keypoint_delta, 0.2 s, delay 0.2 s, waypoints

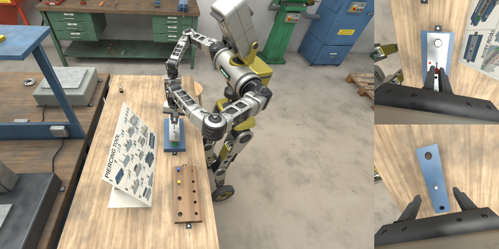R -53 842 1102, 0 100 0, -100 0 -7, 79. L -26 769 744, 0 100 0, -99 0 11, 11. Base. Camera 921, 4 73 69, 100 -5 0

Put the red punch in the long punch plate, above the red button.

R500500499501499500501500502 L500510500510501499490501501
